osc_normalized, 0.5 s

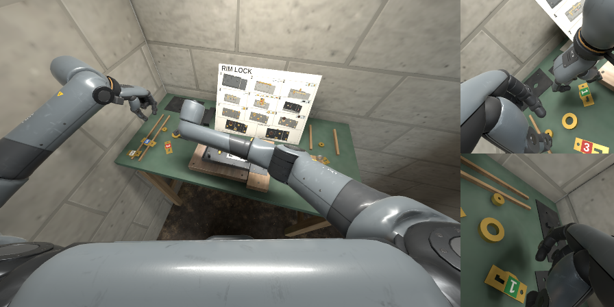R 636 169 906, 18 -15 -97, 80 60 6, 26, tips 17 17 108, 27 75 109, 6 44 75, -13 40 67. L 563 300 1053, -1 1 -100, -91 42 1, 11, tips 17 -27 124, 25 -65 125, 6 -44 75, -13 -40 67. Base. Camera 120 0 1453, 55 -1 -84, -1 -100 0

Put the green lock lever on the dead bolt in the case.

[0.010, -0.003, -0.315, -0.001, 0.000, -0.012, 0.45, 0.000, 0.000, 0.000, 0.000, 0.000, 0.000, 0.000, 0.000, 0.000, 0.000, 0.000, 0.000, 0.000, 0.000, 0.000, 0.000, 0.000, 0.000, 0.78, 0.000, 0.000, 0.000, 0.000, 0.000, 0.000, 0.000, 0.000, 0.000, 0.000, 0.000, 0.000, 0.000, 0.000, 0.000]
